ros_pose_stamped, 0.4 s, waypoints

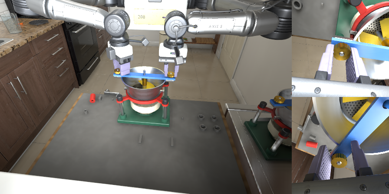R 406 -101 220, -1 0 -100, 74 67 -1, 37. L 405 90 220, 0 1 -100, -1 -100 -1, 25. Base. Camera 1001 64 549, -79 -9 -61, -12 99 0
right_pose: {position: {x: 0.4062, y: -0.1008, z: 0.2200}, orientation: {x: -0.405, y: -0.914, z: 0.005, w: 0.006}}
right_gripper: {position: 0.0375}
left_pose: {position: {x: 0.4051, y: 0.0899, z: 0.2198}, orientation: {x: -1.000, y: 0.005, z: 0.002, w: 0.003}}
left_gripper: {position: 0.0249}
base: {forward: 0.0000, left: 0.0000, turn_left: 0.000}

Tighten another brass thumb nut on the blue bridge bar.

right_pose: {position: {x: 0.4069, y: -0.1013, z: 0.2200}, orientation: {x: -0.092, y: -0.996, z: 0.000, w: 0.005}}
right_gripper: {position: 0.0371}
left_pose: {position: {x: 0.4060, y: 0.0874, z: 0.2198}, orientation: {x: -1.000, y: 0.007, z: 0.002, w: -0.004}}
left_gripper: {position: 0.0000}
base: {forward: -0.0001, left: 0.0000, turn_left: 0.000}
